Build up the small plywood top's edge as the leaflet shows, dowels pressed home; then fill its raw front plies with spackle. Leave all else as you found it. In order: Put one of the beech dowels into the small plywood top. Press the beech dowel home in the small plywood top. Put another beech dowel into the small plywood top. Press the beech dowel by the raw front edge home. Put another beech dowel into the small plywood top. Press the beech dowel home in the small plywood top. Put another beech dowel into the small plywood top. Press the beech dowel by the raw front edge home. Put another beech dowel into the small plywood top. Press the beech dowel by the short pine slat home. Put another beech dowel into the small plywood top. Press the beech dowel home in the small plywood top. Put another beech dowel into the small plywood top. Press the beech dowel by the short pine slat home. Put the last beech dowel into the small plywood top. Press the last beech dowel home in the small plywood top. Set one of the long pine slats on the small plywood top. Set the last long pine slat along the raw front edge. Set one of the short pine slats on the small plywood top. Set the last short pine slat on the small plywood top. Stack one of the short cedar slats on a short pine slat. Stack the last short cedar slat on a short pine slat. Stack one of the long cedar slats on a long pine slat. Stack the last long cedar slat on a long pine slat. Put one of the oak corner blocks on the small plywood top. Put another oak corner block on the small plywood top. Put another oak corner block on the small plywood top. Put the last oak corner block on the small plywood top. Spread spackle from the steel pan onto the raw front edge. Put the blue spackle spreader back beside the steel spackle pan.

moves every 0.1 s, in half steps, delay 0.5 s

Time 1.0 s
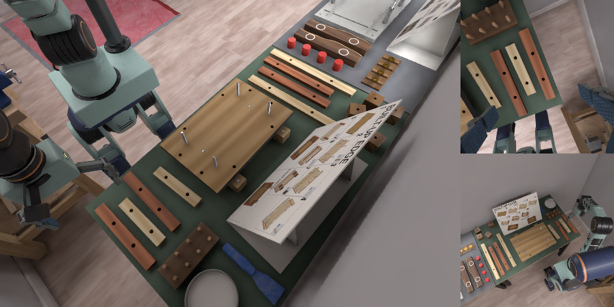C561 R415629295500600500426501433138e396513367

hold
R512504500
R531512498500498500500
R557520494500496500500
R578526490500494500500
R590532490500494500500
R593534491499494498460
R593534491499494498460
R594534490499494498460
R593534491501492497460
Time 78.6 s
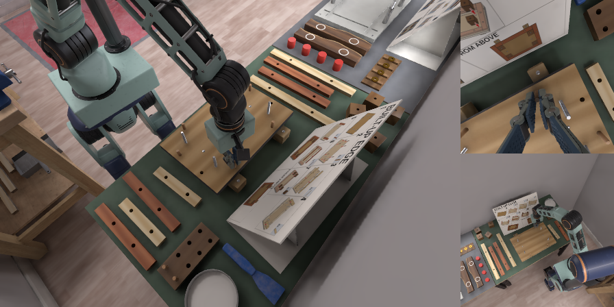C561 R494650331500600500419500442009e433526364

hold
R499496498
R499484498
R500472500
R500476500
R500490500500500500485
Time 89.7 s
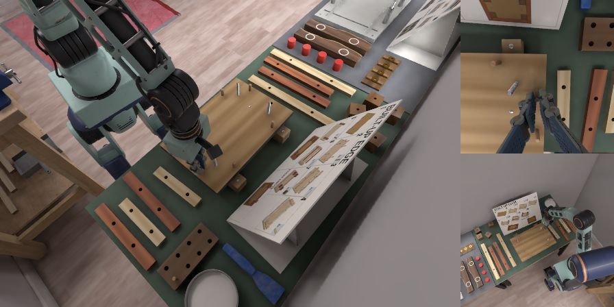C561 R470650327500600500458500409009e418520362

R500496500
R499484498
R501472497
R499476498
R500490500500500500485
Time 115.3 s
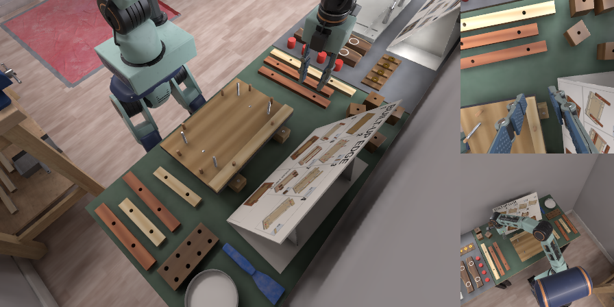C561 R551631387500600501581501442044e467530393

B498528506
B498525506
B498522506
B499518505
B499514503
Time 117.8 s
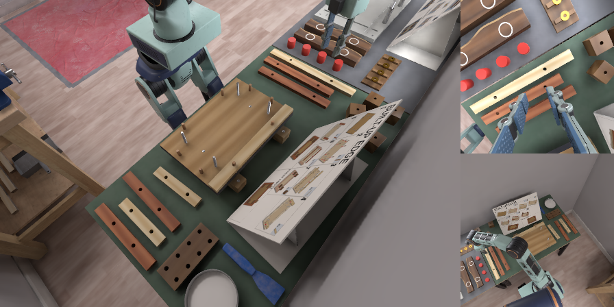C561 R571636426501600501553500416037e491528428

R490518515500536500500
R492518514500538500500
R491518512500538500500
R492518514500536500500
R490518515501536502500
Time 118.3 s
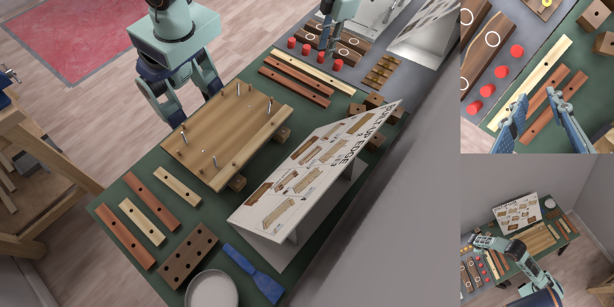C561 R568641430500600500521500402037e492528432

R491518512500538500500
R491520512500538500500
R491520512500536500500
R493520511500536500500
R495522510500536500500
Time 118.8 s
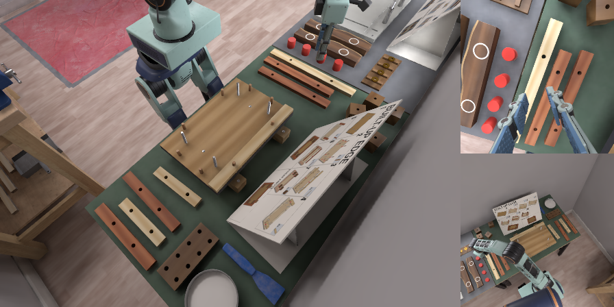C561 R566646434500600500486500401037e493527436

R495522508500536500500
R497518507501530502500
R498512501500520500500
R500508500500510500500
R500502500500504500500
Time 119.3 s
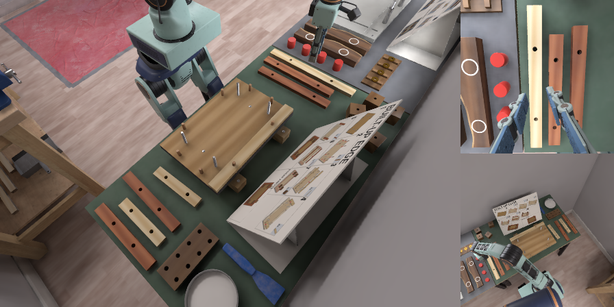C561 R564651437500600500453500412037e494527440

R500500500
hold
R500506500
R503532498
R506558499
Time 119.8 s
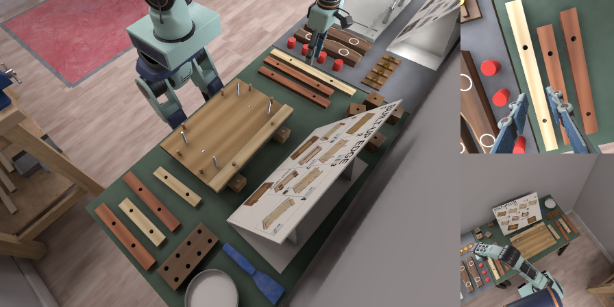C561 R563655438500600500436500423037e496529442

R506562499
R502550499
R500532500
R500518500
R500506500
hold
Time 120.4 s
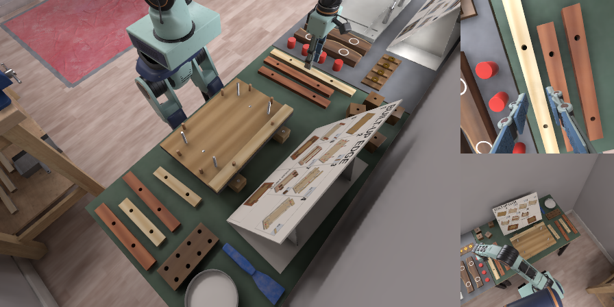C561 R564662438499600500436499423037e500532442

hold
R500502500502500499463
hold
hold
hold
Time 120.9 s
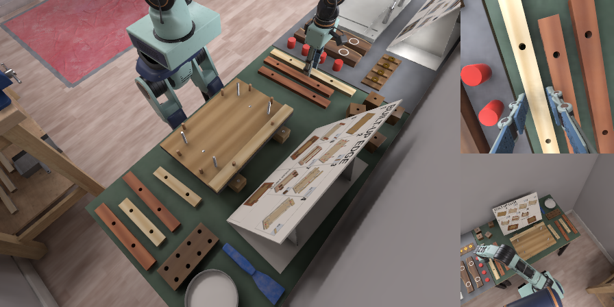C561 R564669437500600499436499423037e504536441

hold
hold
R500476500500504500500
R497448499500508500500
R493418497500518500500
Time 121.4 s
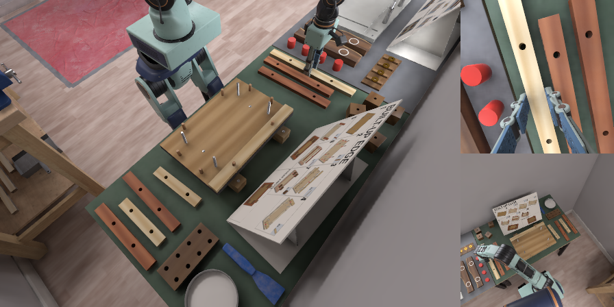C561 R564670437500600500436500423031e504536441

R483404491501530502500
R471400483501536502500
R454408474498538501500
R438426463498538501500
R424442455501538502500
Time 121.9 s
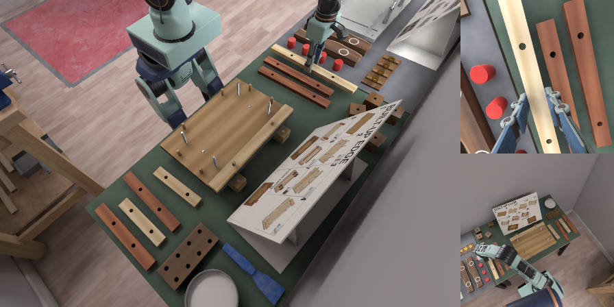C561 R564662437500600500432500427031e501533441

R413464449501536502500
R407478446501536502500
R406488445499536503500
R405494443499538503500
R406498445499538503500
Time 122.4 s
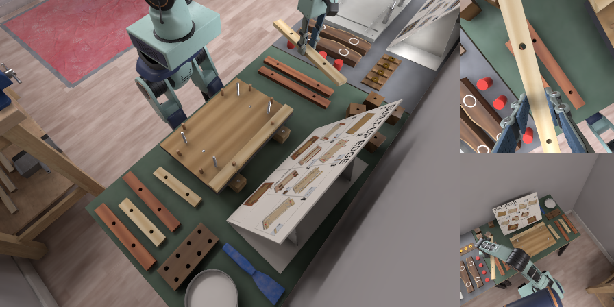C561 R552638431501600500411501454031e483520445

R406496445499536503500
R406496445498536501500
R406496445500536500500
R406496445501536502500
R406496445499538503500
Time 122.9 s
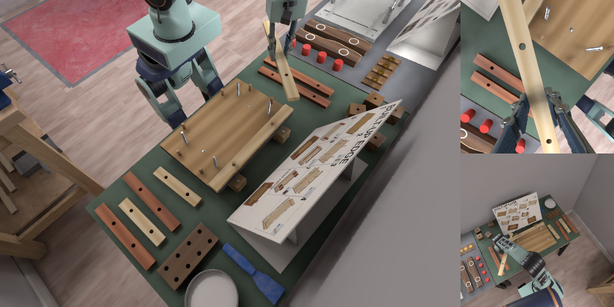C561 R527634416501600501401501487031e464512445

R406498445499538503500
R406498445499536503500
R405502443499536503500
R407510446498536501500
R417530452498536501500
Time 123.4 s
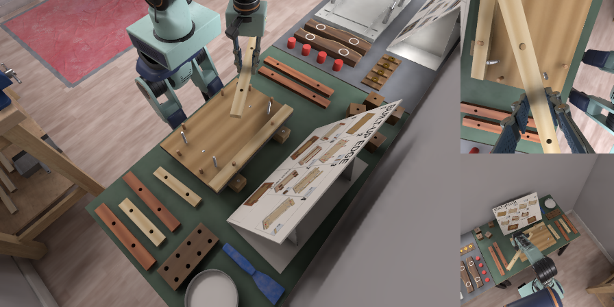C561 R501633401501600501402501522031e450510447

R431548460499532503500
R461558474499520503500
R488554491
R499532498
R500510500
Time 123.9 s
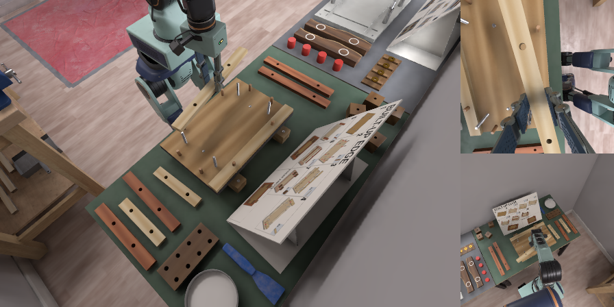C561 R476634387502600501416501554031e444509447

hold
hold
hold
hold
R502502499498500501500
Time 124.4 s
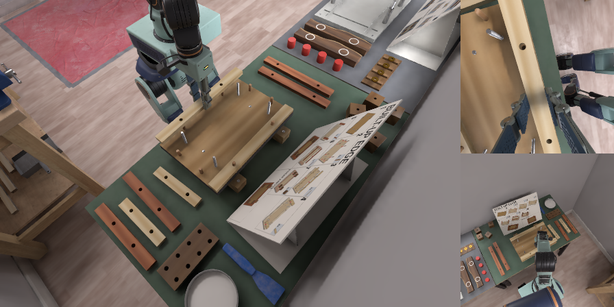C561 R469646382501600501424500564031e452511438

R502506499
R503510501
R500510500
R500510500
R500510500
hold
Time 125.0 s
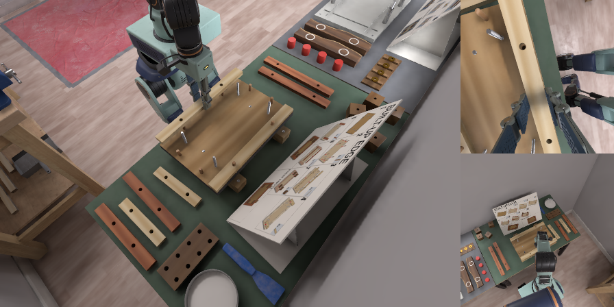C561 R469646382500600500424501564031e452511438

R500502500
hold
hold
R500508500
R500518500
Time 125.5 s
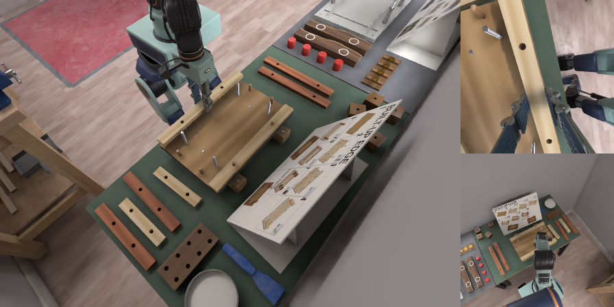C561 R469649382500600500424500564031e454512436

R500522500
R500520500
R500516500
R500512500
R500506500
hold
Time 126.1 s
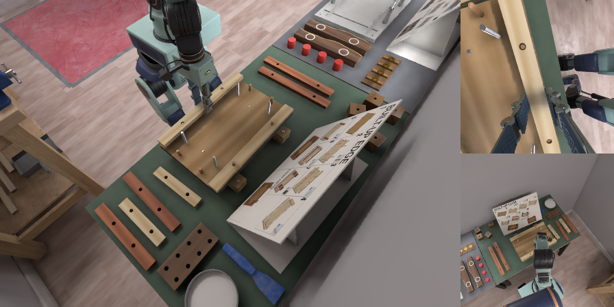C561 R469651382500600500424500564031e456512434

hold
R500500500
hold
hold
hold
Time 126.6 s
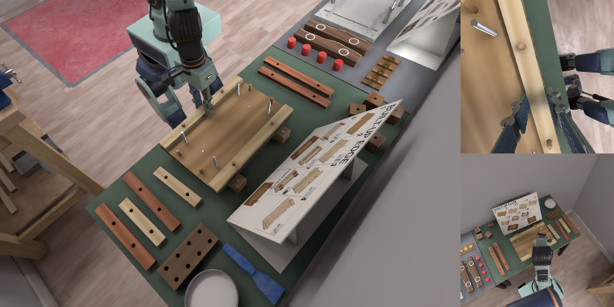C561 R469655382500600500424500565031e458513431

R500500500500500500513
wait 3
R500492500
R499474498
R497452495500492500500
R493430485500478500500
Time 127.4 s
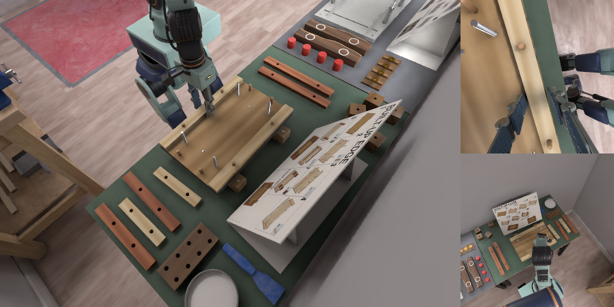C561 R469655382500600500424500565044e458513432

R487424471500468500500
R477434451501466502500
R469452432501464502500
R464472421501464502500
R459488417500464500500
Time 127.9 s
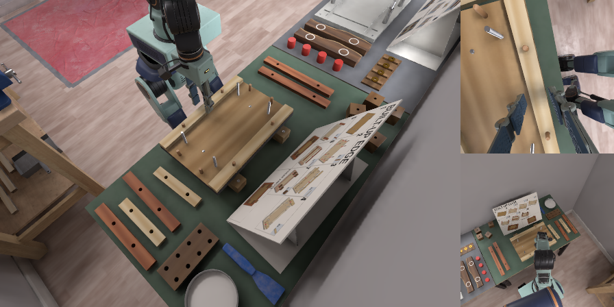C561 R469647381501600500421501561044e454512436

R460500414500464500500
R460506414500464500500
R460510414498464501500
R459512417498464501500
R459510417498464501500
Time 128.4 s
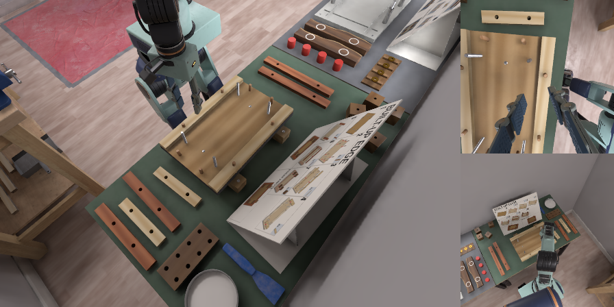C561 R462634365501600500405501532044e450511436

R461510416498464501500
R460510414498464501500
R461512416497464499500
R461512416497464499500
R461516416498464501500
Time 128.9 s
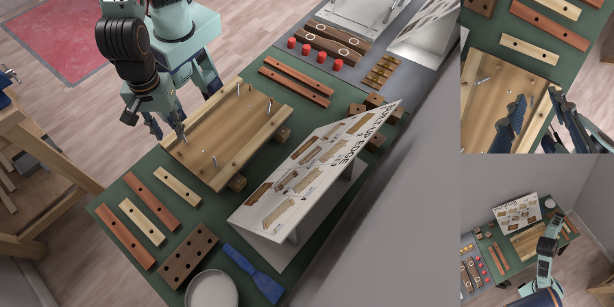C561 R451635342501600501400501498044e456518417

R462522418498464501500
R462530422497466499500
R465540426497464499500
R469552432498464501500
R474568446498464501500
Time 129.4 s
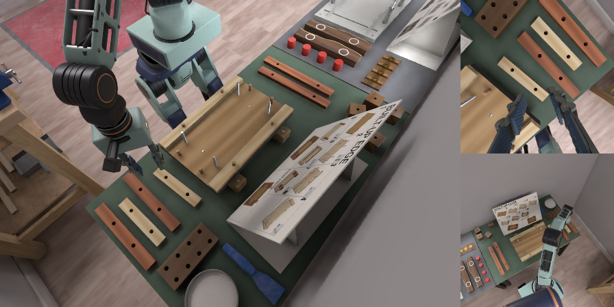C561 R440638319500600500407500464044e453529398

R483572464497468499500
R490562480497474499500
R498544492496482500500
R501522497
hold
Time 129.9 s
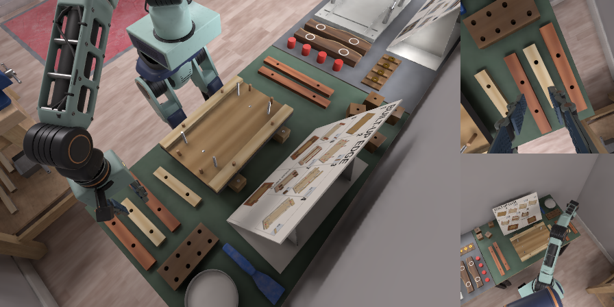C561 R431649299500600501424500435044e445546380

R500498500500500500500
hold
hold
R500518500
R500534500
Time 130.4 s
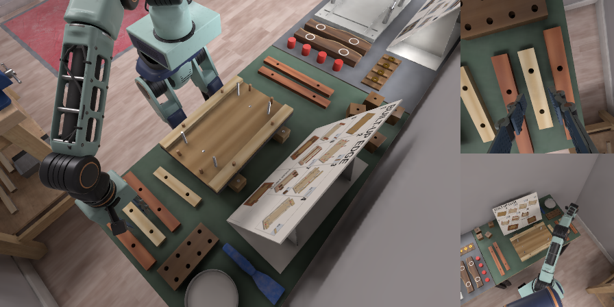C561 R429661295500600500437500422044e441556374

R500538500
R500530500
R501518502
R500510500
hold
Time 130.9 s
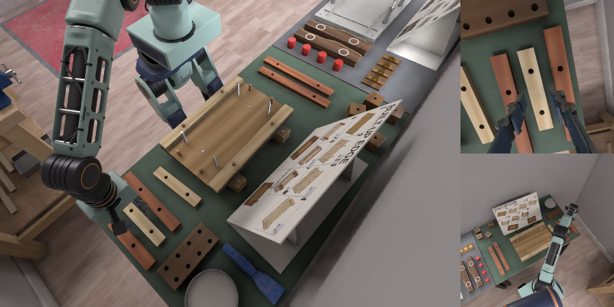C561 R429663295500600500437500422044e441557374

hold
R500500500500500500460
R500500500500500500460
R500500500500500500460
R500500500500500500468
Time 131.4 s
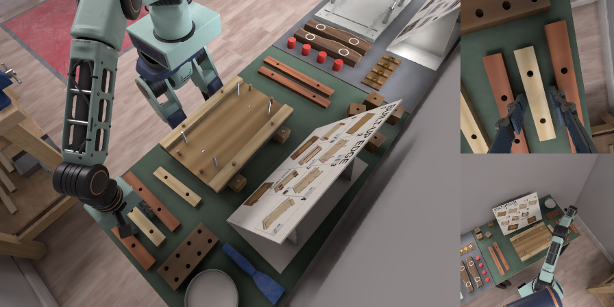C561 R429669295500600500437500422044e441560372

hold
hold
hold
hold
R500476500
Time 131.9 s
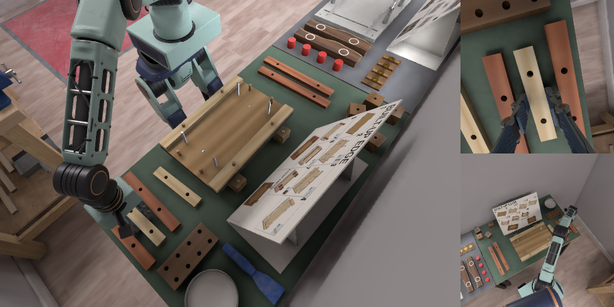C561 R429669295500600500437500422031e441560372

R501450502
R507420508
R514406515
R524402528
R535410542
R548428557
R560446569
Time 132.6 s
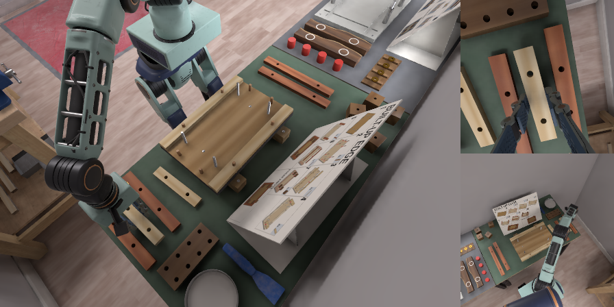C561 R429662295500600500437500422031e441557374

R567466576
R569480580
R570490581
R569494580
R570496581
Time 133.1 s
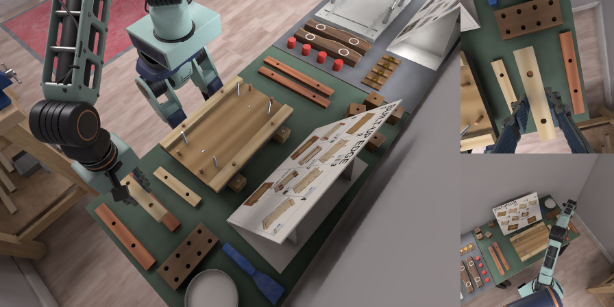C561 R439639306500600499437499423031e446539386

R570496581
R571496583503502501500
R573496582
R572496580
R569494580
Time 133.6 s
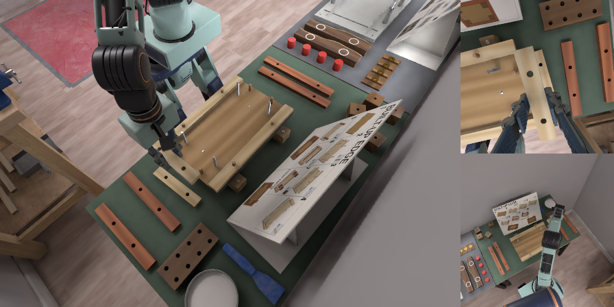C561 R457635328500600499436499423031e453524404

R568496583
R570496581
R570496581
R570496581
R571496583
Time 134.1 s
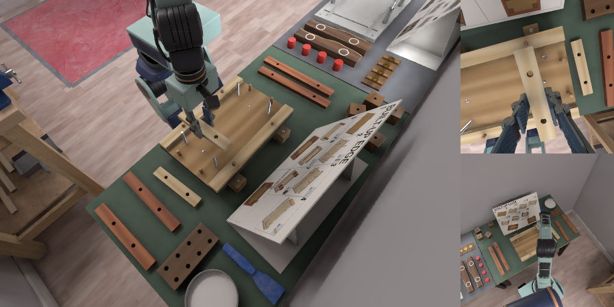C561 R476634351500600500436500423031e456517420

R570498581
R569502580
R569510580
R562530572
R550550559
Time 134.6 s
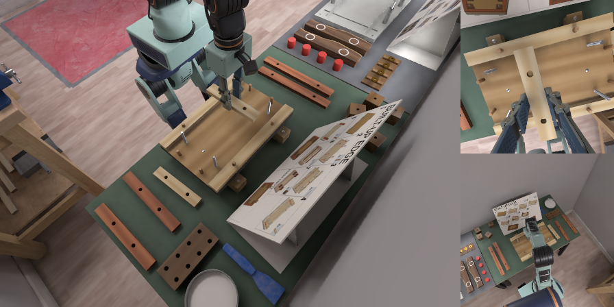C561 R495633373500600500436500424031e457513432

R530558534501500497500
R511552510
R500530500
R499510498
hold
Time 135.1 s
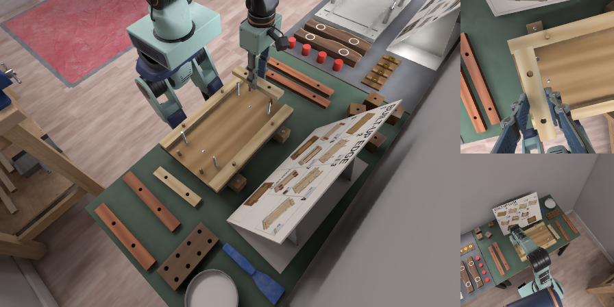C561 R513637394499600500436500424031e460512438

hold
R498502501
R498506501500502500500
R500510500
R500510500
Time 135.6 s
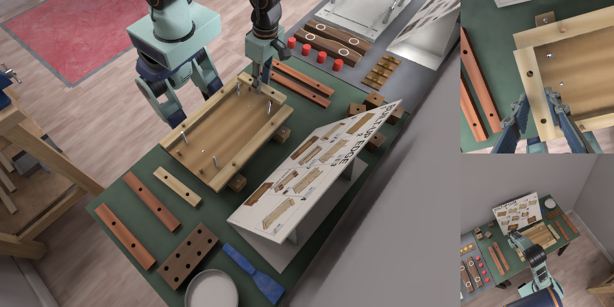C561 R515646397500600500435500424031e466514434

R500510500
R500510500
hold
R498502501
hold
hold
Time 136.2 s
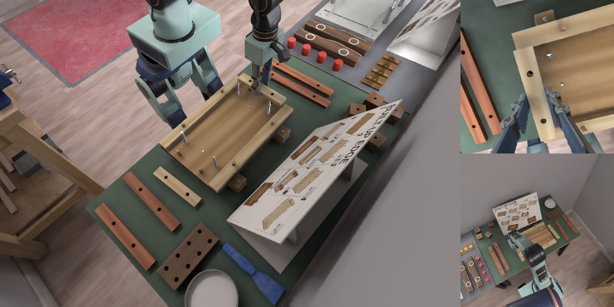C561 R515648397500600500435500424031e467515434

R500510500
R498518501
R500522500
R500520500
R500516500
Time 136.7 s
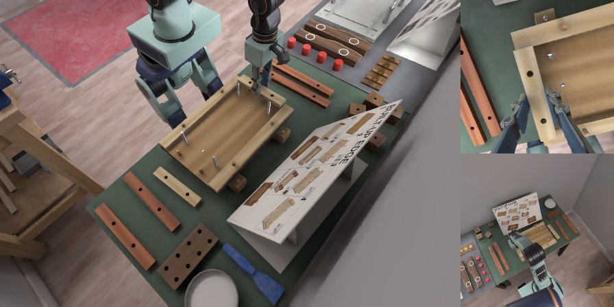C561 R515649397500600500435500424031e467515433

R500512500
hold
hold
R500504500500500500513
hold
